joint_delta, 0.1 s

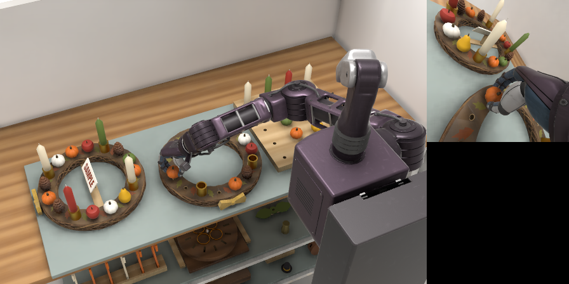R joints 75 -9 -95 85 -139 69 -113, 440 239 939, 0 0 -100, 82 57 0, 29, tips 13 18 104, 21 60 105, 5 60 105, -9 36 47, -18 35 43. Torso joints 714. Base. Camera -514 516 2074, 64 -27 -72, -40 -92 -1

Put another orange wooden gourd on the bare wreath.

R498500498498498498500485t502521494i498489497m500491497r500500500l500500500 B500500500
